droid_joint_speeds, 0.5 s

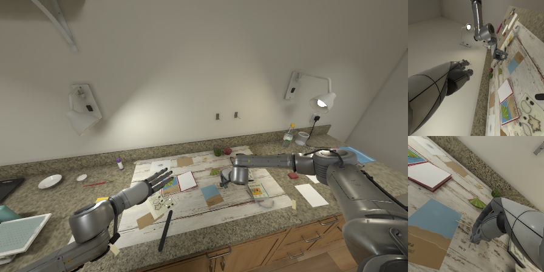R joints 57 57 -80 90 -145 43 -109, 652 -262 926, 4 0 -100, 100 3 4, 0, tips 19 46 123, 20 58 124, 7 48 70, -11 45 61. L joints 24 58 -56 127 -5 -26 24, 565 119 1103, 68 -18 -71, -22 87 -43, 38, tips 30 -105 101, 29 -155 105, 5 -162 114, -18 -153 109. Torso joints 905. Camera 143 -19 1625, 83 -19 -53, -22 -98 0

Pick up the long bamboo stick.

[0.21, 0.15, -0.47, -0.20, 0.47, -0.96, -0.72, 1.00, 0.000, 0.000, 0.000, 0.000, 0.000, 0.000, 0.000, 0.000, 0.000, 0.000, 0.000, 0.000, 0.14, -0.04, -0.13, 0.00, 0.11, -0.12, 0.00, 0.64, 0.000, 0.000, 0.000, 0.000, 0.000, 0.000, 0.000, 0.000, 0.000, 0.000, 0.000, 0.000, 0.000]
